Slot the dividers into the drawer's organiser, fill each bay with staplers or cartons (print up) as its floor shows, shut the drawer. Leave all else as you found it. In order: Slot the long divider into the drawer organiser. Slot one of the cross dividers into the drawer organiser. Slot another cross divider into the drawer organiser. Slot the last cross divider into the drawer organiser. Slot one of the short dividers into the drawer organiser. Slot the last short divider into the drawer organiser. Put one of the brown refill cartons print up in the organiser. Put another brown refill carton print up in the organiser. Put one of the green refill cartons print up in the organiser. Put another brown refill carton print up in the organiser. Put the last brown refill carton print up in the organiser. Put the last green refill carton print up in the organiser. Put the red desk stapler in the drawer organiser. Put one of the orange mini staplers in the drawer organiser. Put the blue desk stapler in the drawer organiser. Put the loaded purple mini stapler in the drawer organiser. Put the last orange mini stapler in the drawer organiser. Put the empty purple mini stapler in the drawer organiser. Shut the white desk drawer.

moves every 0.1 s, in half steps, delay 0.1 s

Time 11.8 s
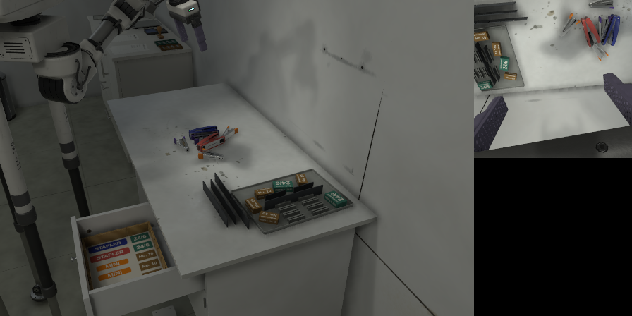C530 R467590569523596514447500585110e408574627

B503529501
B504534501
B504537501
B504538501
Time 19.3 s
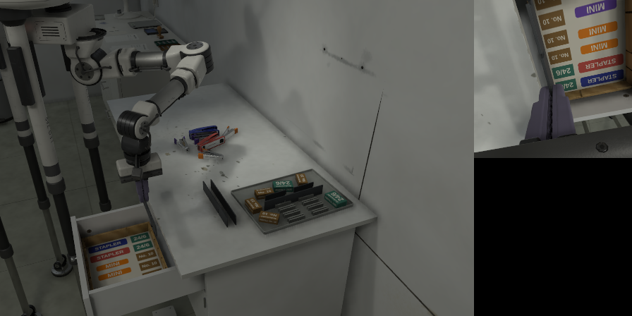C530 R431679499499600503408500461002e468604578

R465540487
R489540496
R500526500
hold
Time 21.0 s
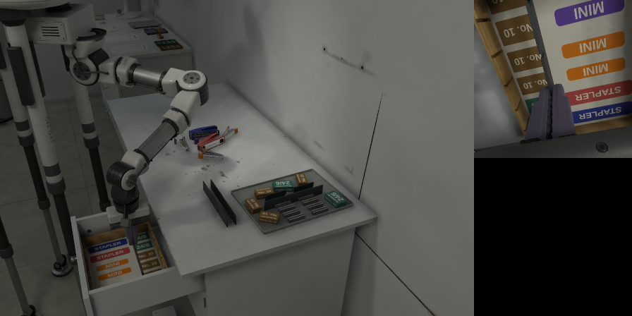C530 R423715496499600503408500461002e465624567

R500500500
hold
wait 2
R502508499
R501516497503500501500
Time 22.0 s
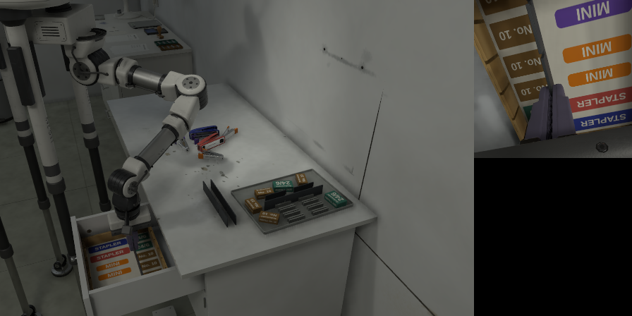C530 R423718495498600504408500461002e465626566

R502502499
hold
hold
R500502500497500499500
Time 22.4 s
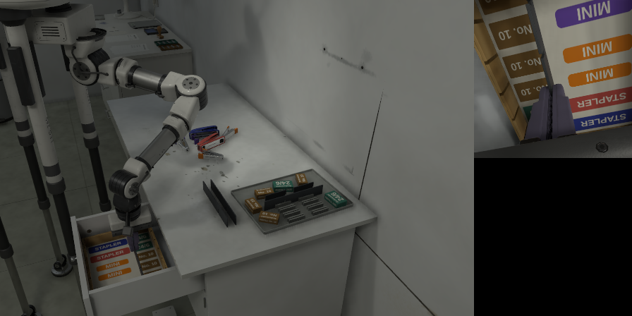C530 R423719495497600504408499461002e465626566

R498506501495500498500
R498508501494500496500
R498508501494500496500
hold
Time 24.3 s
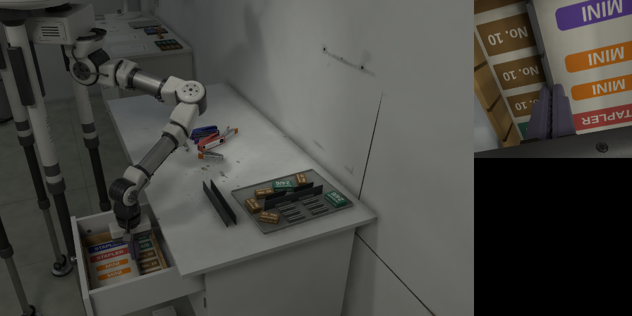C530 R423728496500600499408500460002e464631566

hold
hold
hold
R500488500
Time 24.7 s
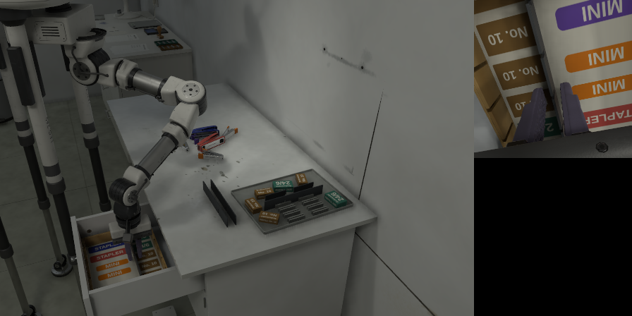C530 R423728496500600499408500460018e464631566

R500468500
R502440499
R500416500
R502396499
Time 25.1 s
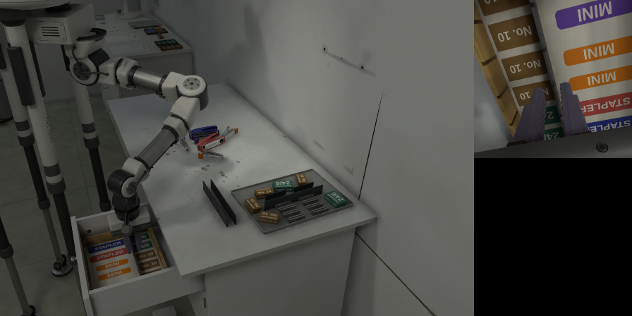C530 R423718496500600499408500460018e465627567

R504382500
R522382501
R551392505
R579416510
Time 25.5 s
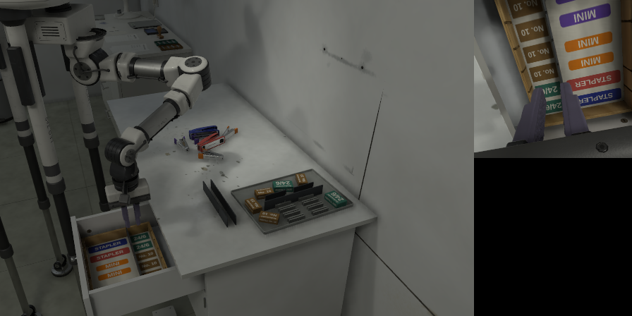C530 R426694496500600499408500461018e467613572

R604448511
R620474513
R627488512
R628492514502500499500e505510540
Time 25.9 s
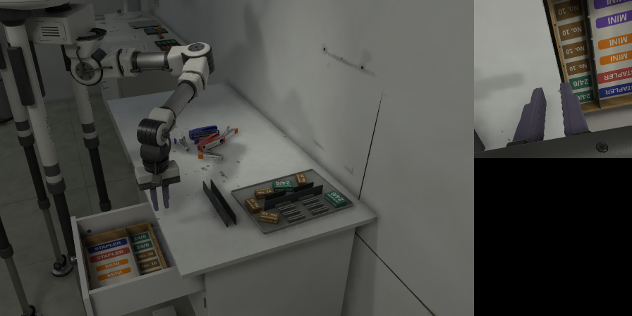C530 R449683499500600499408500461018e469606584

R626494515e503508525
R614494513e501502517
R593494510e501502511
R558496506
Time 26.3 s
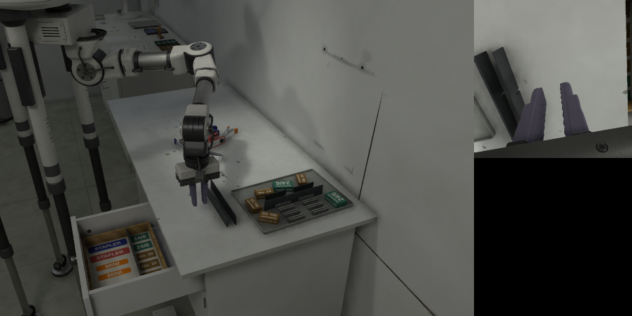C530 R475682501500600500408500461018e470607590

R525500502
hold
hold
hold
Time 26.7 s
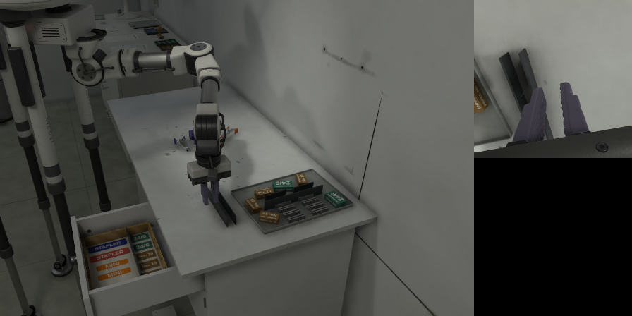C530 R480682502500600500408500461018e470607590

hold
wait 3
R503508525
R505516553
R507520572501500502500
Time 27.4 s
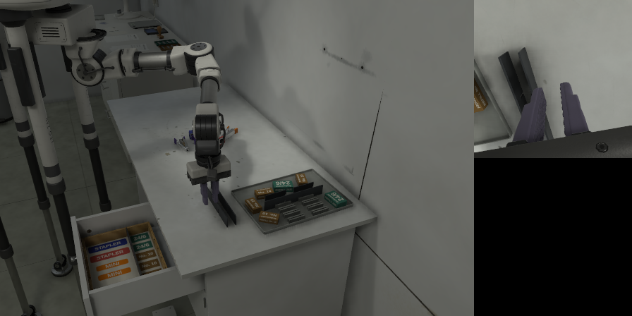C530 R480682504501600500408500461018e470607592

R507524572
R506534550
R503542525
R502544508
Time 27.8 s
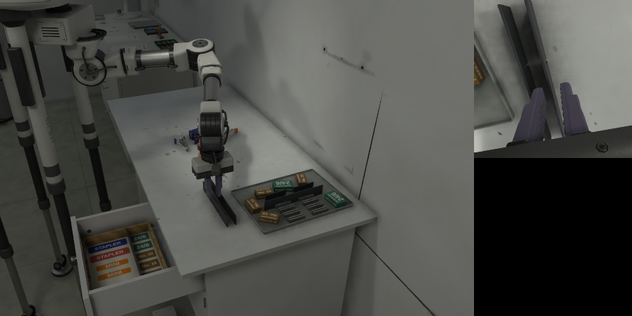C530 R482688517500600500408500461018e470609604

R501536502
R500520500
R500506500
hold
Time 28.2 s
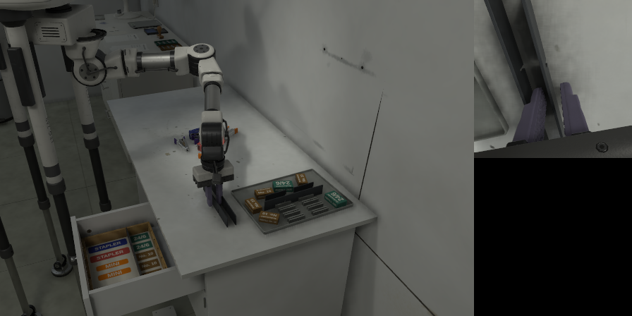C530 R482695519500600500408500461018e470613604

R500500500500500500482
hold
hold
hold
hold
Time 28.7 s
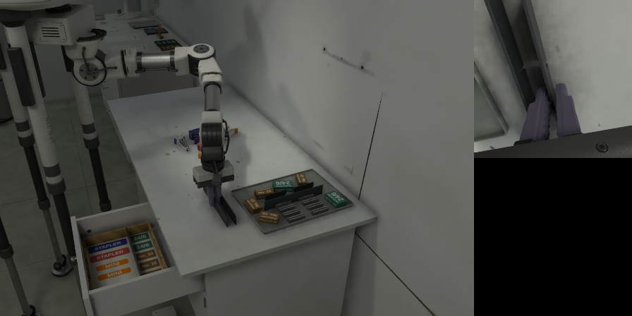C530 R482695519500600500408500461003e470613604

hold
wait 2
R500478500
R496452500500498500500
R479432498500492500500
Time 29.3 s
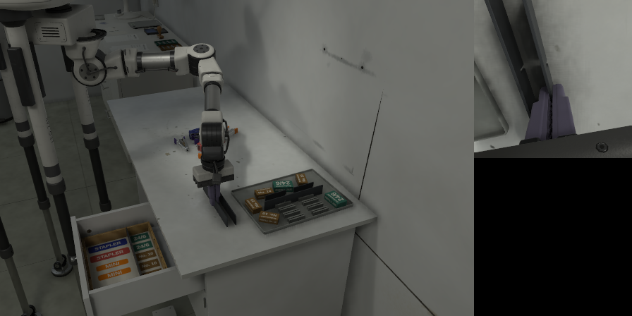C530 R482694519500600500408500461002e470612605

R459428497500480500500
R426446492499456498500
R397470492499434498500
R381488491499426498500
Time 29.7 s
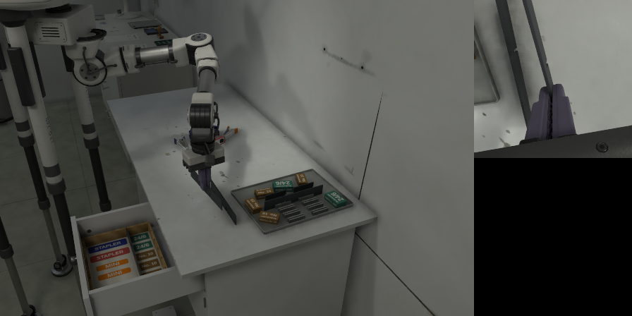C530 R473680518501600500416500445002e469603606

R378496488499424498500e502488471
R376498489499424498500
R376498489499424498500
R377498491499426498500
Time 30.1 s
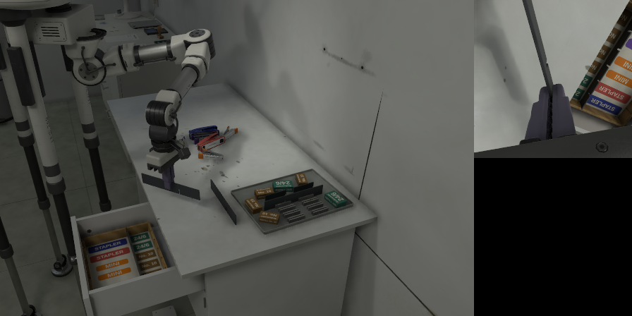C530 R446678516503600500458501409002e469599600

R377498491499426498500
R377500491499424498500
R383508490499426498500
R413542494498446501500
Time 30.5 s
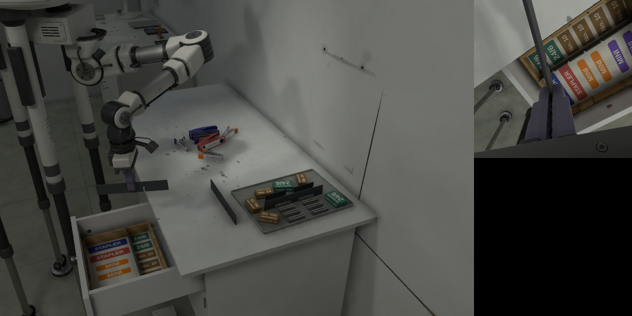C530 R420678514504600501512501401002e468597584

R448580497498468501500
R478608499500484500500
R496618500
R503612501
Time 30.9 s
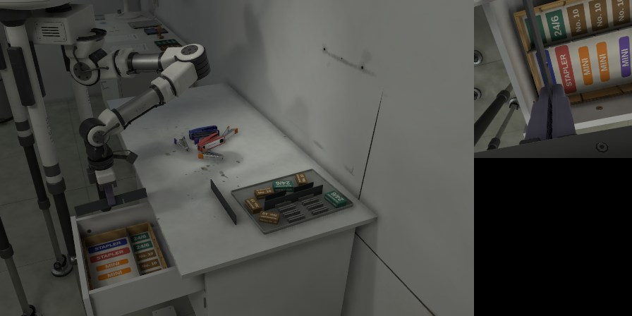C530 R407693513504600502539500408002e466605569

R503596503
R501574502
R500552500
R500528500
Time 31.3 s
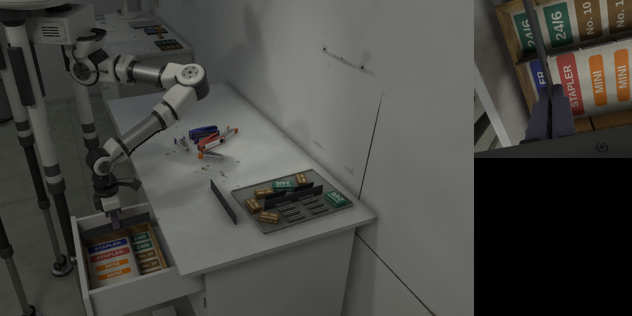C530 R407714513504600502540501408002e465619566

hold
hold
hold
hold
R502510499
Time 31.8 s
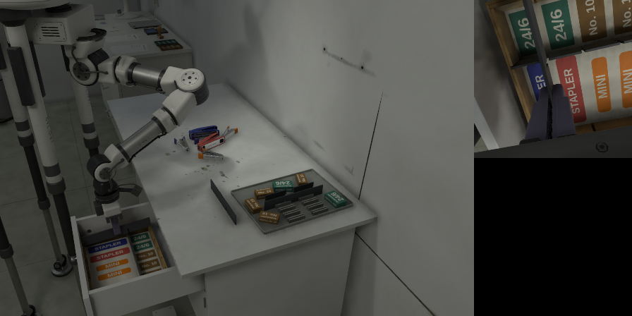C530 R407718513504600502540500408002e465621566

R502518499e498528505
R497514499e501534513
R495504498e499526507
R495502498501500497500e496516495
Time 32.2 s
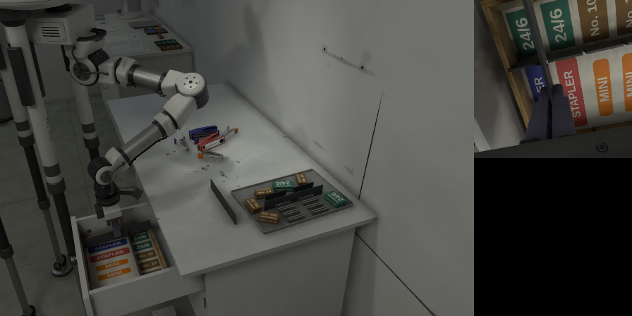C530 R407721513504600502540500408002e465625567

hold
R499502498499500498500
hold
hold
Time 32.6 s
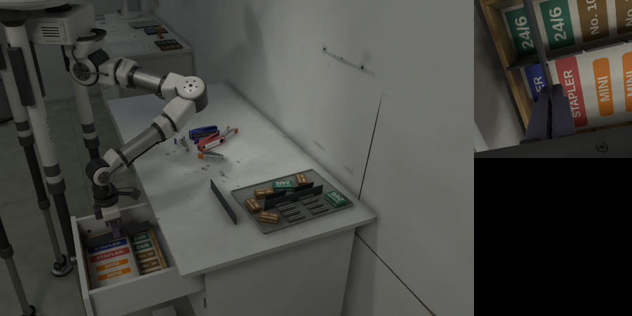C530 R406721512506600503540500408002e465627566

R500504500499500503500
R501506502498500505500
R501508502497500508500
R501508502497500508500
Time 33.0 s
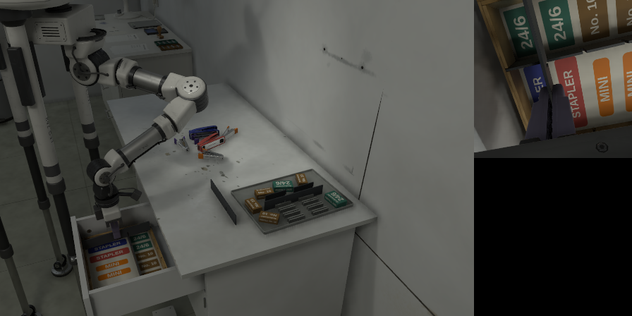C530 R406722512504600502540500408002e465628568

R500506500
hold
hold
hold
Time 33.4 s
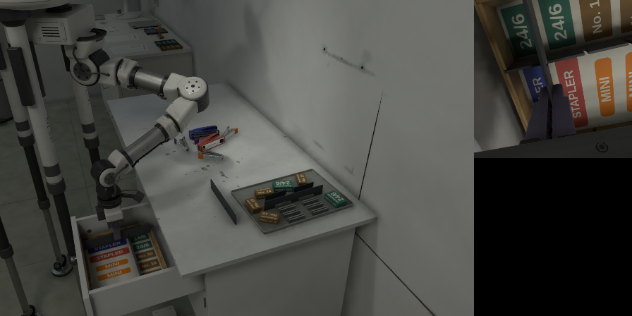C530 R406723512500600500540500408002e466629570

R503512501499500503500e500512509
R503522503e499528518
R501526502e497538517
R500524500e495538513
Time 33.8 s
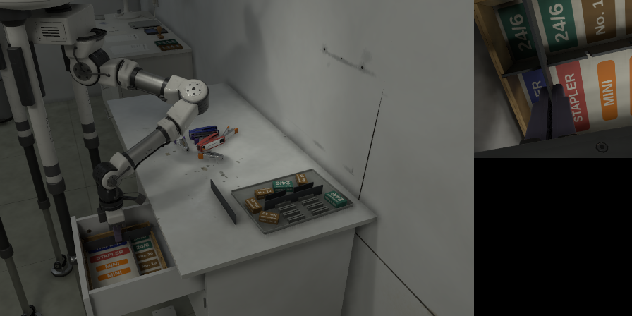C530 R407726513499600500540500408002e466632572

R500522500e494534511
R500516500e494528511
R500508500e497516508
hold
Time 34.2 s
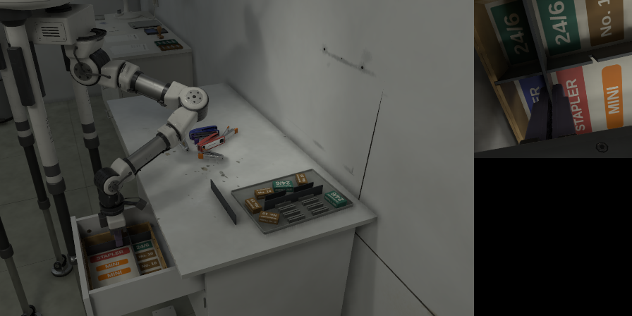C530 R407730513499600500540500408002e464639575

hold
R500502500500500500516
hold
hold
hold
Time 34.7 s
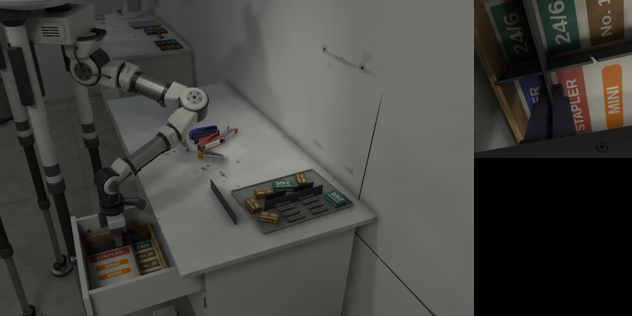C530 R407730513499600500540500408010e464640575

hold
hold
R500488500
R500468500
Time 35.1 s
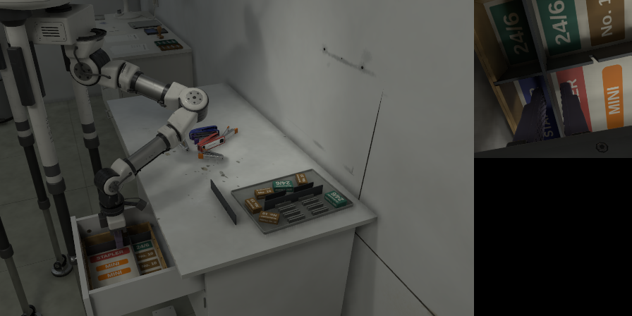C530 R407730513499600500540500408018e464640575

R502442499
R502416499
R500398500
R502384499
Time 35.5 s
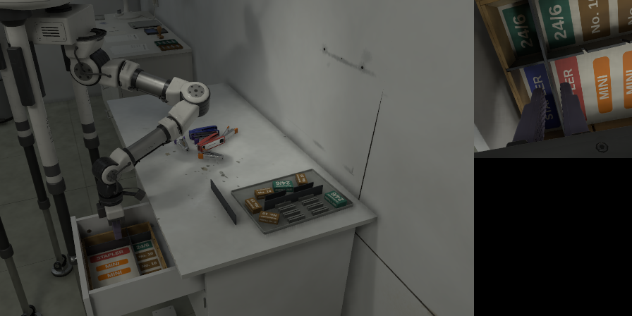C530 R407718513499600499540500408018e466634576

R514382498500502500500
R533388496502506499500
R560408492503526501500
R587436488501554502500
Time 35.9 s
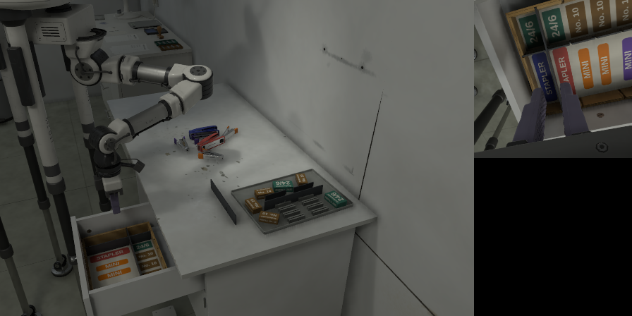C530 R410694512500600500538500407018e469620580

R609462487500572500500
R619482487500574500500
R624492487500574500500
R626496486500572500500
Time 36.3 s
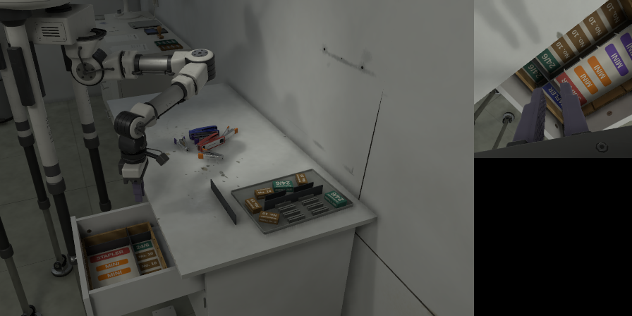C530 R432684510499600500492500400018e470612590

R626496486499572498500
R624494487499572498500
R624494487499572498500
R624496487500572500500
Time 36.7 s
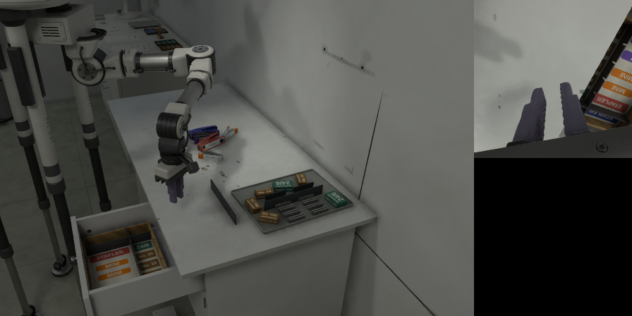C530 R459683507499600500442500418018e470611595

R611498488500566500500
R592498490499554498500
R560498492499538498500
R527498496
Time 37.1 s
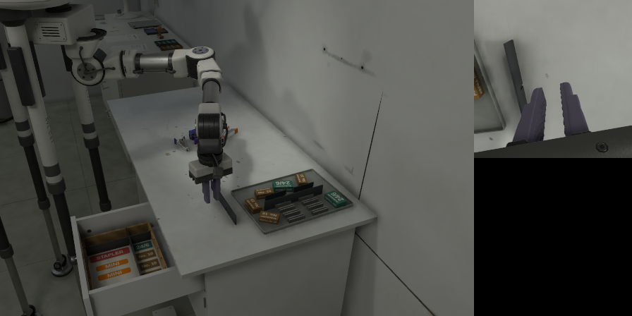C530 R483682505499600500411500454018e470611593

hold
hold
hold
R501508526e501510526
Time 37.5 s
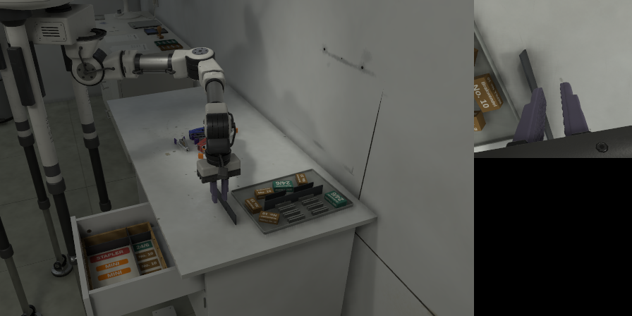C530 R486681504500600500408500461018e470612592

R504516556
R507522572
R505526573501500502500
R504534551
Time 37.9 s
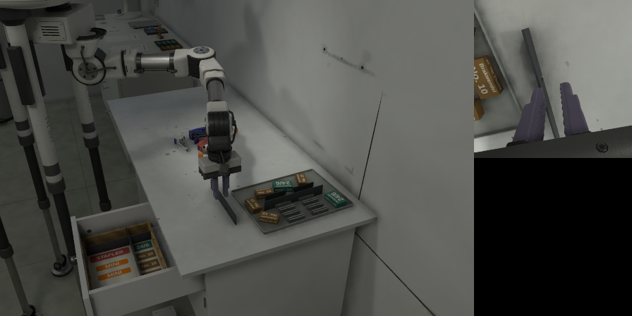C530 R487684514500600500408500460018e470613601

R504542527
R501542511
R499536503
R500520500
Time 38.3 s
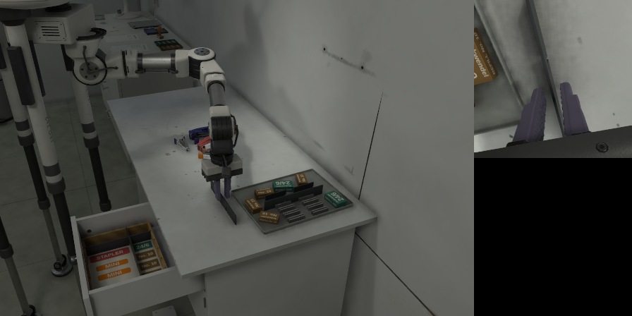C530 R488693521499600500408499460018e469617608

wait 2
R500500500500500500482
hold
R500502500
hold
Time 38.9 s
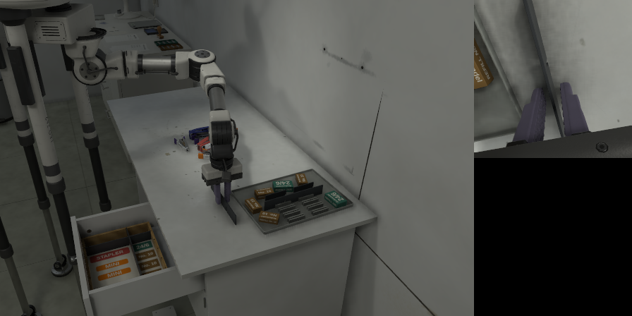C530 R488695521499600500408500460018e469618607

hold
hold
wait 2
R499476498
R497452497500498500500
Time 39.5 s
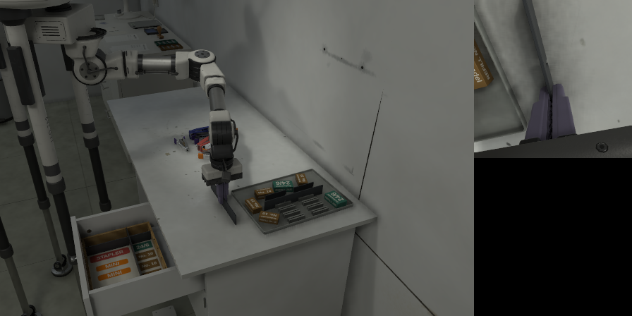C530 R488695521499600500408500460002e469618607

R480432494500490500500
R455426488499478498500
R421446481499456498500
R393472474499434498500
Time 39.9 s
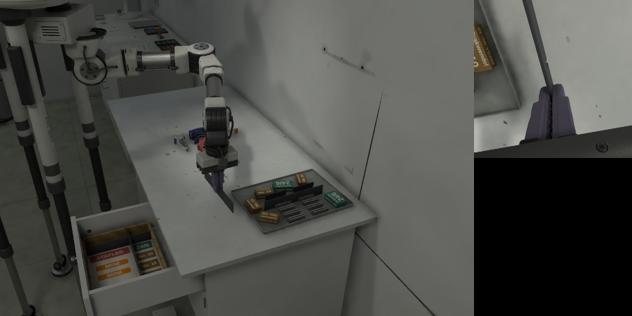C530 R483682520500600500412500453002e469611608

R380490469499426498500
R377498468499426498500
R378500470499428498500
R378498470499428498500
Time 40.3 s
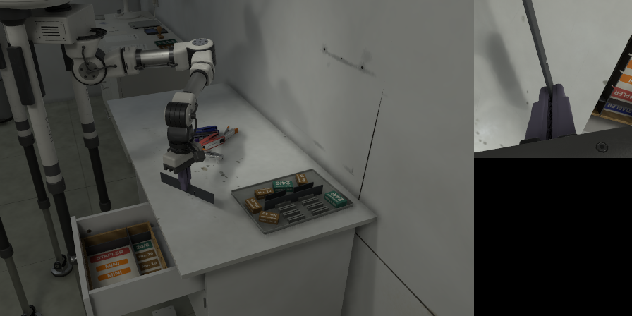C530 R458679514502600500446501416002e470607602

R377498468499426498500
R377498468499426498500
R377500471499426498500
R382506473499430498500
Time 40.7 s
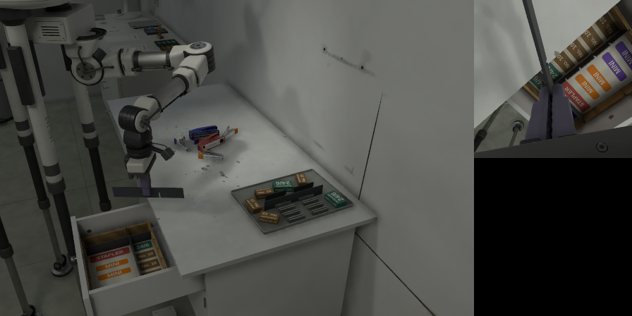C530 R432678507504600501497501400002e470606586

R409538478500446500500e486528423
R440576486500464500500e487552442
R472606493500480500500
R493618499
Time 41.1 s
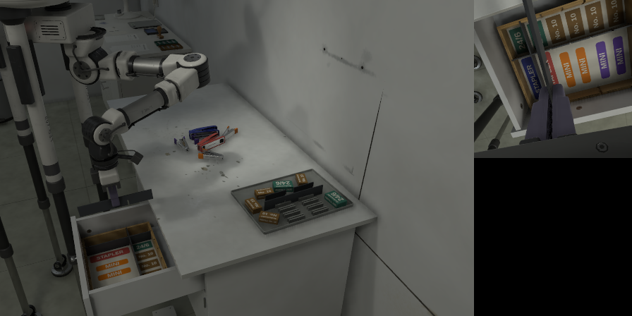C530 R412687503504600503537501407002e466612569

R503612501
R503602501
R501580502
R501556502
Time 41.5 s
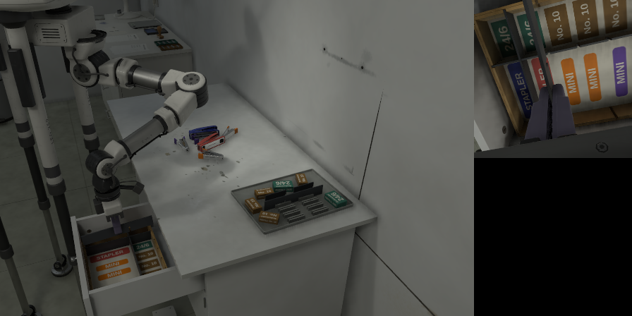C530 R411711502504600503540501408002e465625566

R501528502
hold
hold
hold
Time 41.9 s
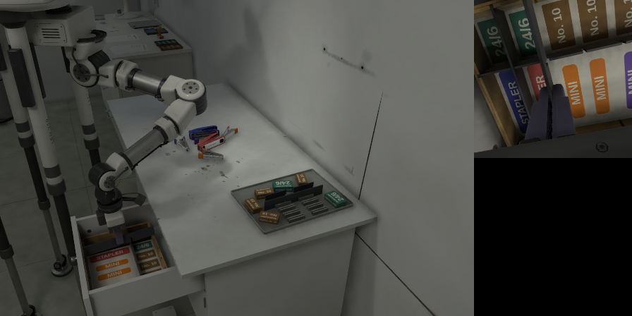C530 R411719503504600503540501408002e464629565

hold
R501508497499500498500
R501516497
R497512497499500498500
R495504498
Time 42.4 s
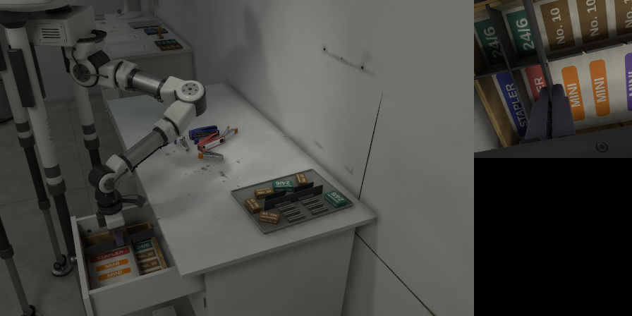C530 R411720502505600502540500408002e464630565

R495502498499500498500
R497504499501500497500
hold
hold
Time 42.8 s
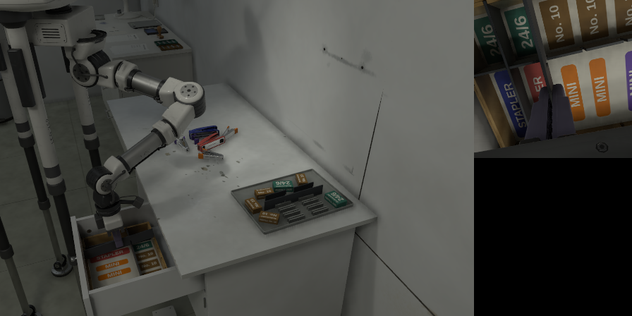C530 R411721502507600503540500408002e463631563

hold
R500504500499500503500
R500506500496500506500
R501508502497500508500
R501508502497500508500
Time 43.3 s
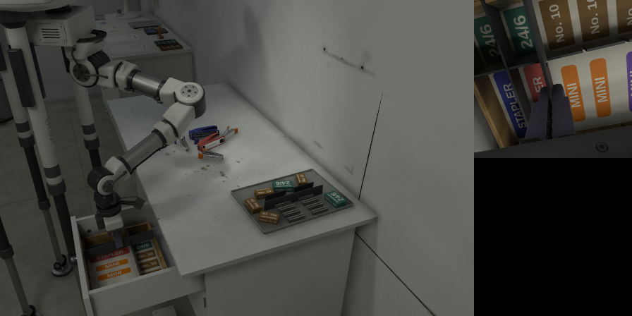C530 R411722502504600501540500408002e463631565

hold
hold
hold
R500512500499500503500
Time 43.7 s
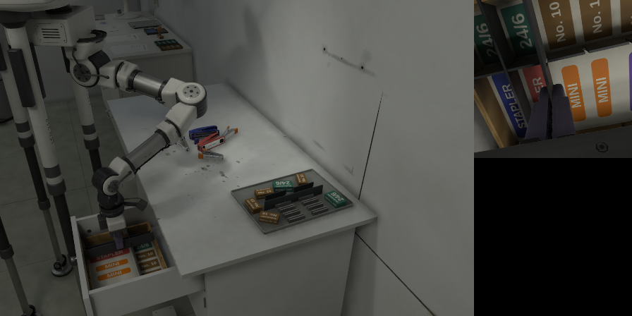C530 R411723502501600500540500408002e464633567

R503522501
R503526501
R500524500
R500522500
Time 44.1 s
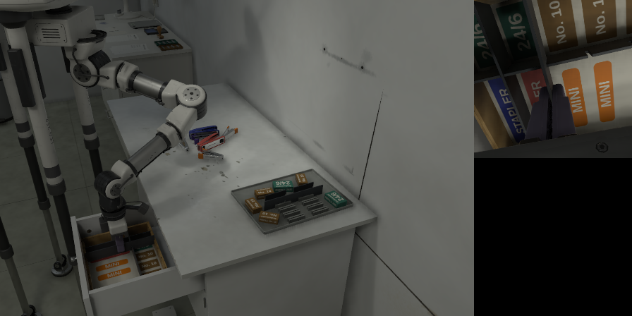C530 R411727502499600500540500408002e464635568

R500516500
R500508500
hold
hold
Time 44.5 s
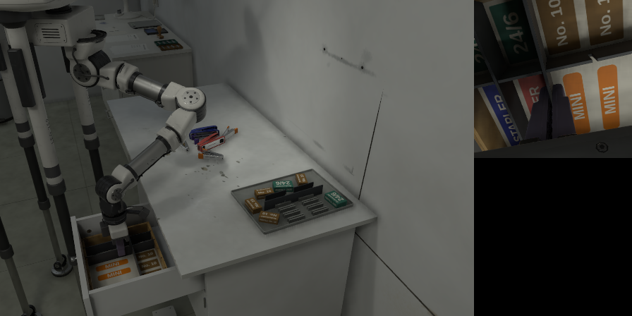C530 R411730502499600499540500408002e463637568

R501502502500500500516
hold
R500502500
hold
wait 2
